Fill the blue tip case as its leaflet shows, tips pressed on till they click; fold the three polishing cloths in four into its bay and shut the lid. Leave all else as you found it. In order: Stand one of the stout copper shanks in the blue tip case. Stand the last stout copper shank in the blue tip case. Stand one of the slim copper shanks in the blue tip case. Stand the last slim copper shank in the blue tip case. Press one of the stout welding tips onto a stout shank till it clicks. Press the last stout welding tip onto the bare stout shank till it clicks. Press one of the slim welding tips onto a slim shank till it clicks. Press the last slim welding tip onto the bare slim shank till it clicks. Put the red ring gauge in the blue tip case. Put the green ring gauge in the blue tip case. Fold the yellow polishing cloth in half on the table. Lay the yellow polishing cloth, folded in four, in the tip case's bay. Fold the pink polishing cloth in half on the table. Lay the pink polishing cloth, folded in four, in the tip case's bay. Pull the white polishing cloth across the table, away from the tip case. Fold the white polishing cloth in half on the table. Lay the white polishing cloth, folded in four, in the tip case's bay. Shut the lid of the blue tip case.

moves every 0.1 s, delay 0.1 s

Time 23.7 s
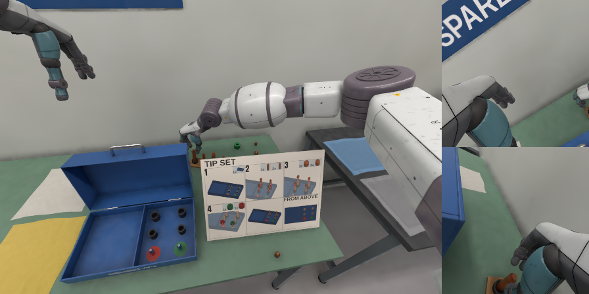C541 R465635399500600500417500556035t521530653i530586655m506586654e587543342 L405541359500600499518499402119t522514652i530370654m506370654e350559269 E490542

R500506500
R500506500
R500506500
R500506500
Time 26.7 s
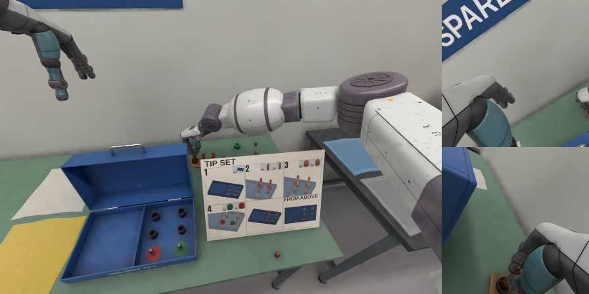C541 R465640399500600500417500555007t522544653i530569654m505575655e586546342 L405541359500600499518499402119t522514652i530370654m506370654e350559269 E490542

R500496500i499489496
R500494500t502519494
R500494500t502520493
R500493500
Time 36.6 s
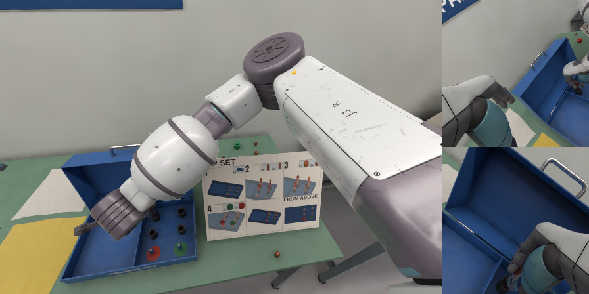C541 R435640324501600506476495597005t521545653i530567654m505575654e529530342 L362574299500600500473500404119t522514652i530370654m506370654e342517162 E490542

R500503500
R500504500
R500504500e504511502
R500504500e507516503
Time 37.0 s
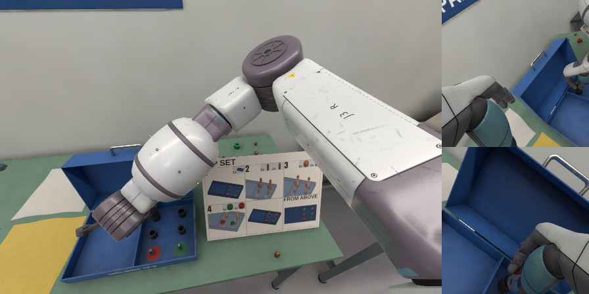C541 R435642324501600506476495597005t521545653i530567654m505575654e529531343 L362574299500600500473500404119t522514652i530370654m506370654e342517162 E490542

R501505500e506518502
R500499500e498496499
R500499500e495490498
hold
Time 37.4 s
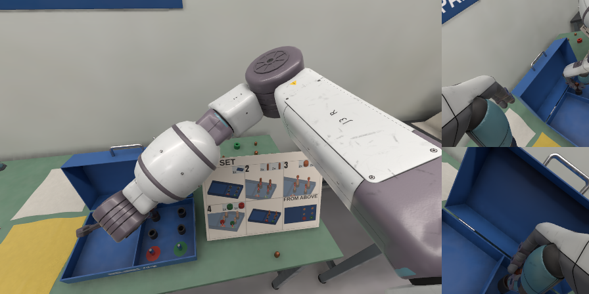C541 R435641324501600506476495597005t521545653i530567654m505575654e530534343 L362573299500600500473500404119t522514652i530370654m506370654e342517162 E490542

hold
hold
hold
R500500500t500512496i499496498m501491496
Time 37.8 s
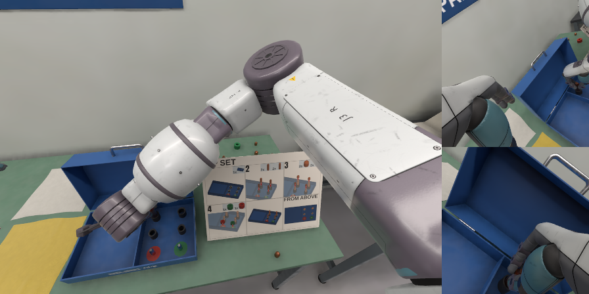C541 R435642324501600506476495597005t521545653i530567654m505575654e530533343 L362574299500600500473500404119t522514652i530370654m506370654e342517162 E490542

Rt500502500i500499500m500498500
Rt500499500i500501500m500501500
hold
Rt500500499i500501500m500500499
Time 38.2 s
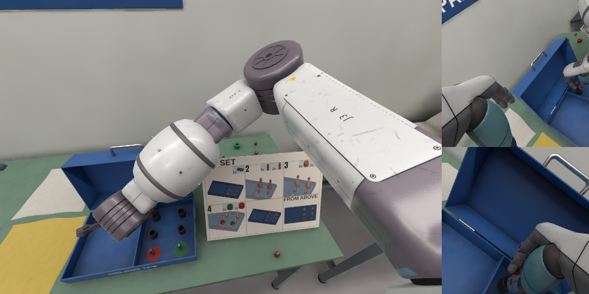C541 R435641324501600506476495597008t521543653i530567654m505576655e530533343 L362574299500600500473500404119t522514652i530370654m506370654e342517162 E490542

Rt500499499i500502500m500500499
Rt500496500i500505500m500503499
Rt500492500i500514500m501508499
Rt500489501i500515501m501511500
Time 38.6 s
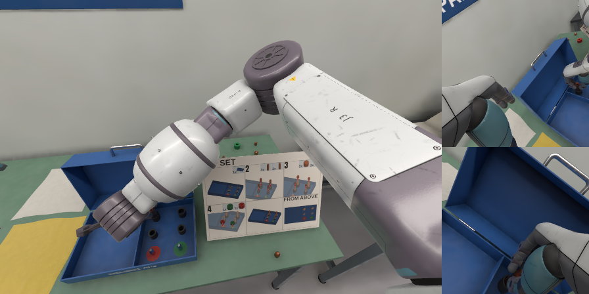C541 R435642324501600506476495597012t521541653i530569654m505578654e530533343 L362574299500600500473500404119t522514652i530370654m506370654e342517162 E490542

Ri500512501
Rm500503500
Ri499502500m500499500
Rm500497500
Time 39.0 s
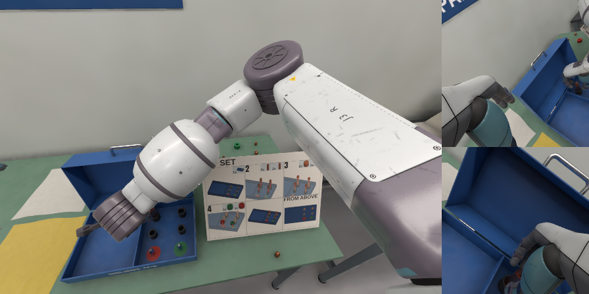C541 R435642324501600506476495597035t521531653i530585655m505588654e530533343 L362574299500600500473500404119t522514652i530370654m506370654e342517162 E490542

hold
hold
R500495500
R500489500
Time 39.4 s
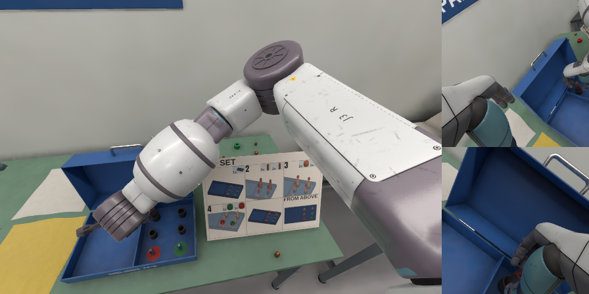C541 R435641324501600506476495597034t521530653i530585655m506585654e530533343 L362574299500600500473500404119t522514652i530370654m506370654e342517162 E490542

R501478499
R503468499
R507460498499499500500
R512457496498498500500
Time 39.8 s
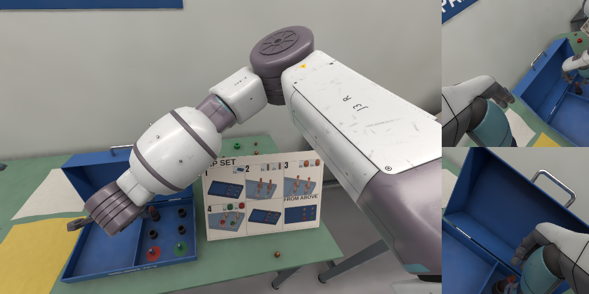C541 R436631323501600506476495597034t521530653i530585655m506585654e532527343 L362574299500600500473500404119t522514652i530370654m506370654e342517162 E490542

R516455494497498500500
R519455494496498500500
R520456496497498500500
R521458500498497500500
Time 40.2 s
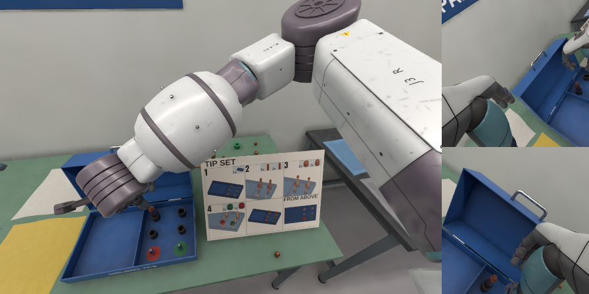C541 R443612321500600502473499596034t521530653i530585655m506585654e543515342 L362574299500600500473500404119t522514652i530370654m506370654e342517162 E490542

R522459507498497500500e541471493
R524460513498496500500e545472490 Le500500501
R525461516499496500500
R526462516500496499500
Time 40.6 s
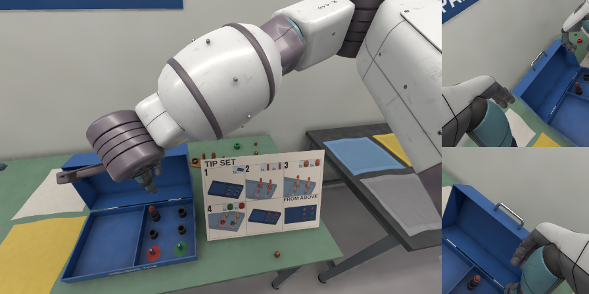C541 R452595324500600500468500595034t521530653i530585655m506585654e561502339 L362574299500600500473501404119t522514652i530370654m506370654e342517162 E490542

R525462516500496499500
R525465518500497500500
R523473525500497500500
R522481533499497500500e539499488
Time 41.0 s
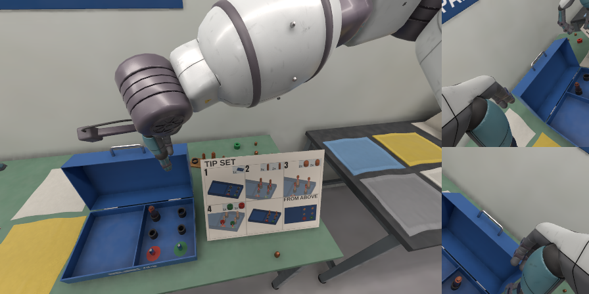C541 R463579332500600500463500593034t521530653i530585655m506585654e580496334 L362574299500600501473501404119t522514652i530370654m506370654e342517162 E490542

R520490540499497500500e535503490
R519496543500497500500
R518498545500496500500
R519498545500497500500
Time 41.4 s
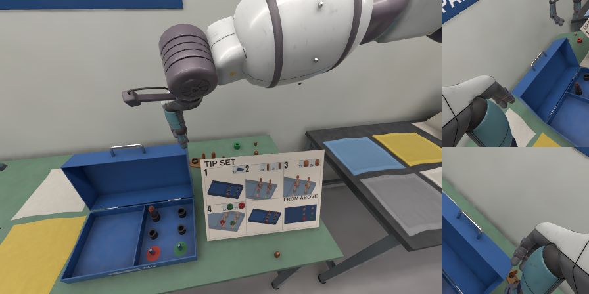C541 R471575348500600500458500591034t521530653i530585655m506585654e595497330 L362573299500600501473501404119t522514652i530370654m506370654e342517162 E490542

R519498545501497500500
R519498545501497500500e518509495
R519499545500497500500e516507495
R518501544500497501500e512510497
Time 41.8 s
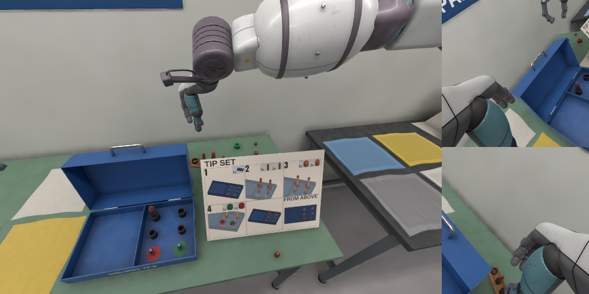C541 R479574368501600500454501589034t521530653i530585655m506585654e604502328 L362573299500600501473500404119t522514652i530370654m506370654e342517162 E490542

R516510539501498501500e510515500
R513519533501498500500e507515502
R510530527501498500500e502518505
R508540523500498500500e501522506
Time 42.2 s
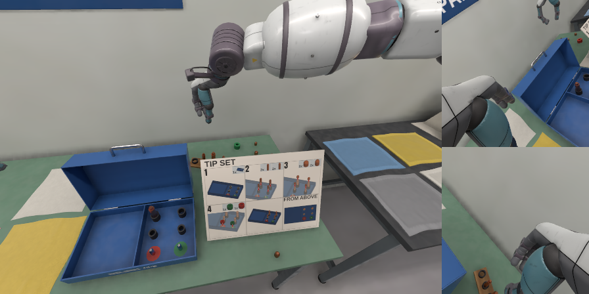C541 R485582385500600500450501587034t521530653i530585655m506585654e608509329 L362574299500600501473500404119t522514652i530370654m506370654e342517162 E490542

R508545521e500525507
R507544520501499500500e500523506
R506545514e499523506
R503544510501499501500e497522506
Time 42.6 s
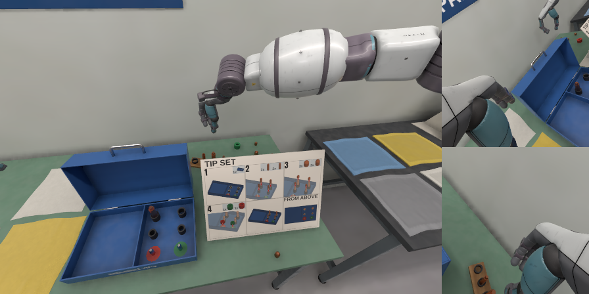C541 R488600393500600500448501586034t521530653i530585655m506585654e608518331 L362573299500600501473500404119t522514652i530370654m506370654e342517162 E490542

R502550503
R500546502
R500544499
R500538499
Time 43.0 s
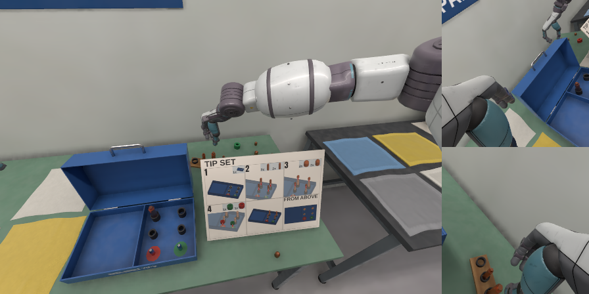C541 R489618394500600499448501585034t521530653i530585655m506585654e607526333 L362573299500600500473500404119t522514652i530370654m506370654e342517162 E490542

R500527499
R500516500
R500507500e498501501
hold
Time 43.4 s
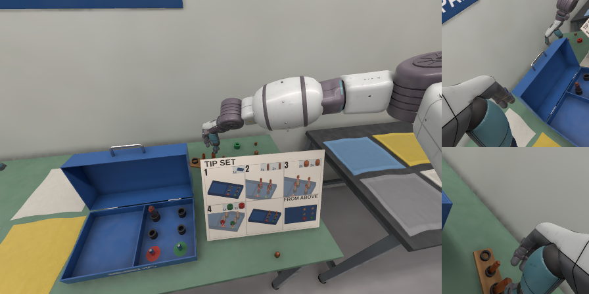C541 R489628394500600500448500585034t521530653i530585655m506585654e606534334 L362573299500600500473500404119t522514652i530370654m506370654e342517162 E490542

hold
hold
hold
Re496490501
Re491480502
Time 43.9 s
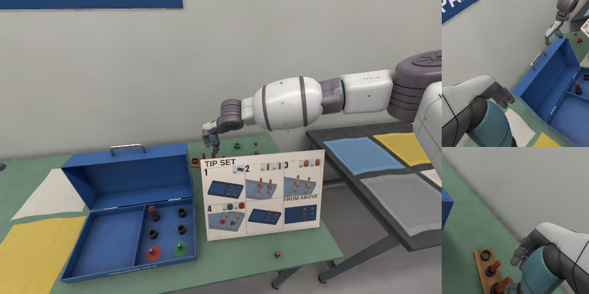C541 R489628394500600500448500585034t521530653i530585655m506585654e605533335 L362573299500600500473500404119t522514652i530370654m506370654e342517162 E490542

Re489475502
Re488476502
Re488480502
hold
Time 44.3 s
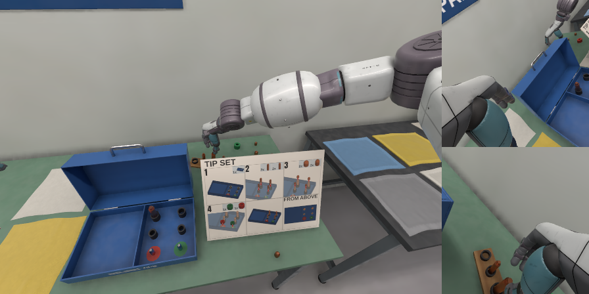C541 R489628394500600500448500585034t521530653i530585655m506585654e601524335 L362574299500600500473500404119t522514652i530370654m506370654e342517162 E490542

hold
hold
R500501500
R500503500
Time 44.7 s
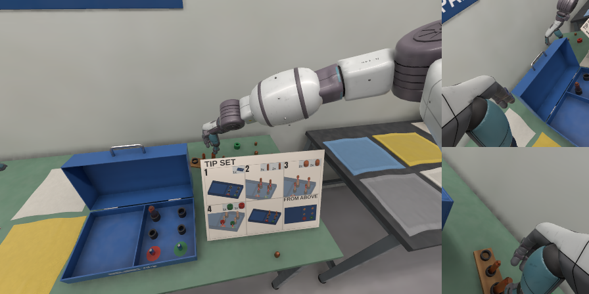C541 R489628394500600500448500585034t521530653i530585655m506585654e600522336 L362574299500600500473500404119t522514652i530370654m506370654e342517162 E490542

R500505500
R500506500
R500506500
R500506500
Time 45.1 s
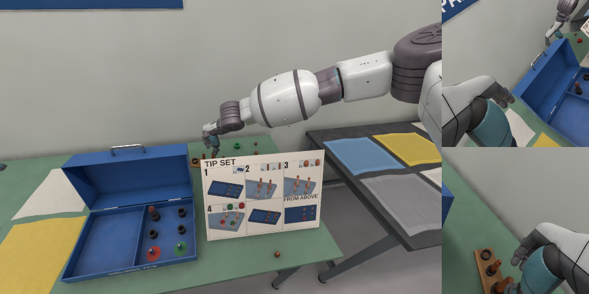C541 R489630394500600500448500585034t521530653i530585655m506585654e600523336 L362574299500600500473500404119t522514652i530370654m506370654e342517162 E490542

R500506500
R500506500
R500505500
R500505500
